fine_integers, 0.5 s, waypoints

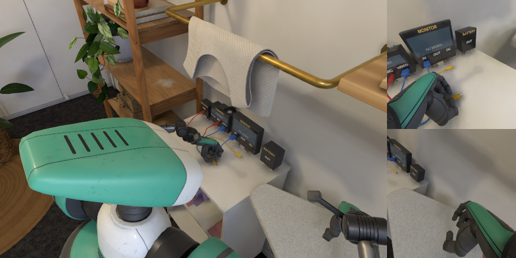R 432 -343 203, 0 15 -99, 100 0 0, 15, tips 17 25 106, 17 68 108, 7 43 74, -10 40 66, -21 39 59. L 565 151 6, -12 -40 -91, -95 33 -2, 1, tips 18 -35 104, 19 -60 105, 6 -43 73, -10 -40 65, -21 -39 59. Base. Camera -75 -315 868, 56 51 -65, 66 -75 -2
43231,-34281,20256,-21488,-21404,-1582,1543,1715,2543,10615,1714,6830,10782,659,4343,7435,-955,3997,6636,-2139,3887,5948,56482,15063,606,16090,-22639,3711,138,1771,-3509,10401,1853,-5954,10520,615,-4340,7327,-1001,-4019,6517,-2143,-3903,5871,0,0,0

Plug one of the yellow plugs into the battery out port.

43214,-34284,20264,-21489,-21404,-1584,1506,1709,2527,10616,1659,6805,10770,657,4354,7368,-957,4001,6652,-2077,3883,5966,56458,15091,-571,16098,-22636,3705,1008,1787,-2889,10601,1795,-6464,10775,622,-4343,7458,-1003,-4026,6599,-2139,-3934,5936,-19,4,3
